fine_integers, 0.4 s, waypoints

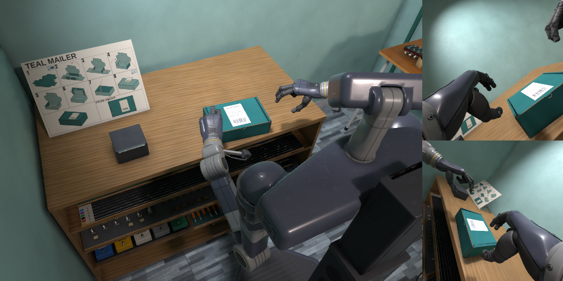R 458 -137 1001, 33 37 -87, 58 64 50, 61, tips 15 9 124, 24 85 126, 6 85 125, -9 40 66, -21 39 59. L 485 144 993, 71 -29 -64, -60 24 -77, 50, tips 15 -14 124, 24 -79 125, 6 -79 125, -10 -40 66, -21 -39 60. Base. Camera -267 511 1839, 60 -28 -75, -41 -91 1
45827,-13714,100102,10378,26746,7215,6066,1503,896,12442,2355,8469,12564,611,8456,12512,-946,3995,6609,-2143,3922,5930,48505,14413,99296,-13919,20597,-9611,4969,1494,-1441,12405,2400,-7902,12550,621,-7919,12503,-980,-3991,6588,-2107,-3866,5978,0,0,0

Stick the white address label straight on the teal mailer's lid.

done
